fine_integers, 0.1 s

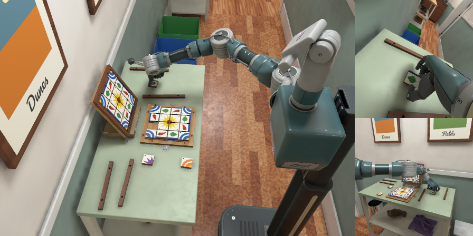R 605 -507 26, 14 -1 -99, -13 -99 0, 32, tips 15 15 108, 16 79 109, 6 44 74, -10 40 66, -21 39 59. Base. Camera 357 698 1105, 7 -67 -74, -100 -9 0
60538,-50666,2612,31223,-2117,2163,3152,1534,1481,10779,1561,7893,10858,608,4373,7399,-969,4021,6575,-2123,3872,5937,0,0,0

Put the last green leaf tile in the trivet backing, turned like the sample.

60546,-50725,2284,31222,-2121,2166,3194,1462,1436,10762,1522,7893,10847,609,4309,7389,-972,4024,6592,-2062,3883,5903,-4,1,1
